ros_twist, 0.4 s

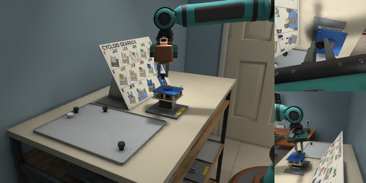R 544 287 149, 0 1 -100, -84 -54 -1, 21. Base. Camera -5 1088 399, 62 -72 -32, -76 -65 0

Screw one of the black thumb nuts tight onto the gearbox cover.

twist: {linear: {x: 0.002, y: -0.008, z: -0.017}, angular: {x: -0.01, y: 0.02, z: 0.02}}
gripper: {position: 0.000}
cmd_vel: {linear: {x: 0.000, y: 0.000}, angular: {z: 0.000}}
